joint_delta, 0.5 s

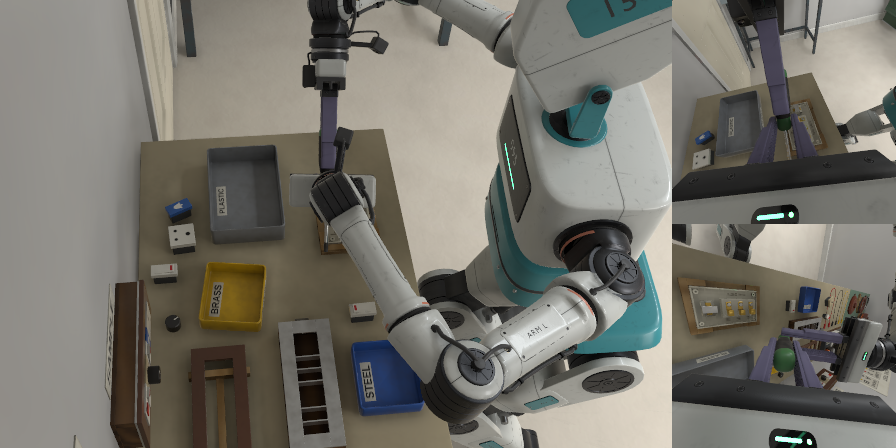R joints 91 45 -68 102 -62 73 -121, 445 -40 190, 0 71 -71, 0 71 71, 29. L joints 105 40 -90 102 -55 57 -32, 445 -13 168, 0 -71 -71, -100 0 0, 26. Torso joints 205. Base. Camera 510 872 1243, -6 -59 -80, -100 2 5

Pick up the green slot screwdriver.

R500500500499501501500472 L499500500500499499500520 B500500500
